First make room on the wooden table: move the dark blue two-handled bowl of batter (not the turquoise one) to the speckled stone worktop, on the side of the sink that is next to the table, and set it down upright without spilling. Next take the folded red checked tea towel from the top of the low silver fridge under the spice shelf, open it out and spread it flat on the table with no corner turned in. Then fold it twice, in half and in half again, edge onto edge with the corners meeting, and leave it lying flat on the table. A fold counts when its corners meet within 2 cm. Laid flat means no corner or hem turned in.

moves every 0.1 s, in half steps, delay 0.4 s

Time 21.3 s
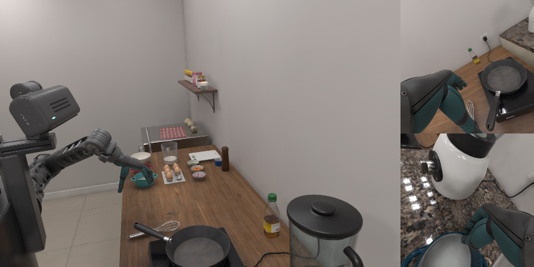C517 R552667331474593475568536564000t516540624i521554625m505554625r488548621e471624285 L429627494500600500409500459096t515512623i521394624m504394625r487393622e331615519

R498446502t500499500i500501500m500502500r500503500
R494436499t500495500i500505500m500505500r500508500
R479434494t499482500i499518499m500514500r500518501
R457440489t499495501i500506500m500504501r500510501
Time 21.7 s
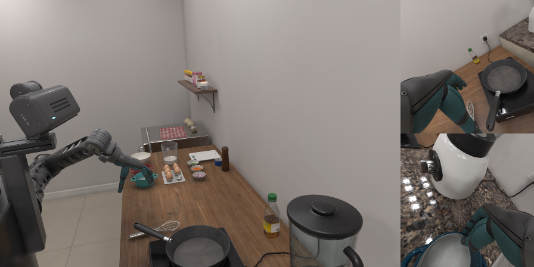C517 R552665331474593475568536564005t516537624i522557626m505557624r488550620e472623285 L430627494500600500409500459096t515512623i521394624m504394625r487393622e331615519

R429448484t500488500i500511500m500512501r500514501
R411456482t500496500i500502500m500505500r500507500
R401462485502502500500t500485500i499514500m500516500r500515500
R400462493504504498500t500497500i499502500m499502500r500504500
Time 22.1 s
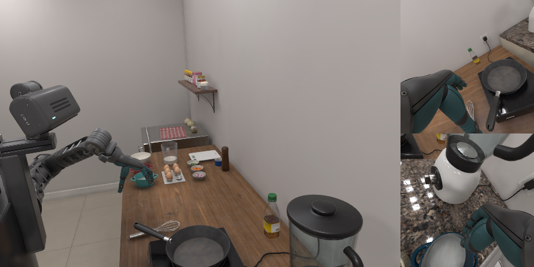C517 R549653330474593475568536564024t515527624i521568625m505566624r488563621e470620281 L430627494500600500409500459096t515512623i521394624m504394625r487393622e331615519

R402466513507508493500t500488500i500511500m500511500r500512500
R407470538509514489500t500497500i500502500m500502500r500503500
R421478564512520485500t500489500i500511500m500512500r500512500
R435484579514524481500t500497500i500503500m500503500r500503500
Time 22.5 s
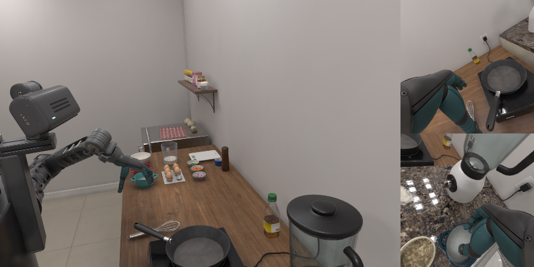C517 R533644327475593475568536564039t515520624i521574626m505574625r488574622e462616271 L430627494500600500409500459096t515512623i521394624m504394625r487393622e331615519

R444488588514524479500t500491500i500509500m500509500r500509500
R446488589514524479500t500495500i500504500m500504500r500504500
R451490583514524479500t500493500i500507500m500507500r500507500
R456492574514522481500t500495500m500505500r500505500e526512521
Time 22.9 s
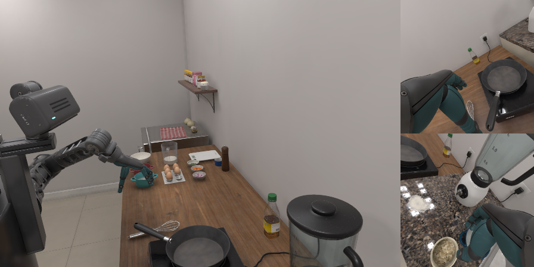C517 R513638336482597484578525558061t515509625i521585626m504585626r488586622e450608260 L430627494500600500409500459096t515512623i521394624m504394625r487393622e331615519

R468494557511516487500
R478494538507510491500
R488498519
hold
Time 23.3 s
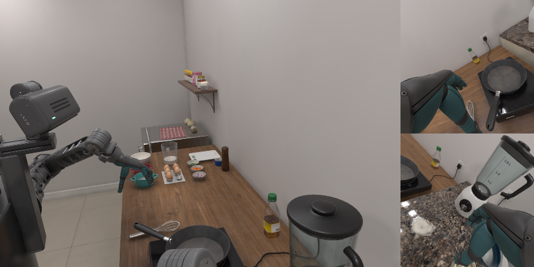C517 R503636354495600496589507545075t515502625i521592626m504592626r488592622e454611263 L430627494500600500409500459096t515512623i521394624m504394625r487393622e331615519

hold
hold
B500502499
B501509497
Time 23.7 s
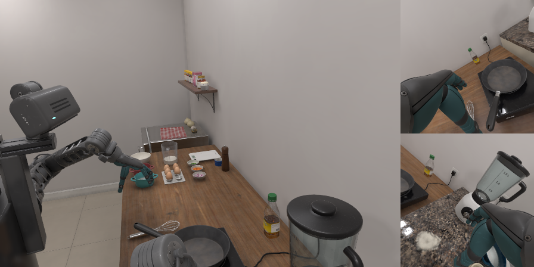C517 R499635361501600500592499539080t515499625i521593626m504594626r487595622e457612265 L430627494500600500409500459096t515512623i521394624m504394625r487393622e331615519

R500500502 B503519494
B506530491
B507541488
B508550485
B509557483
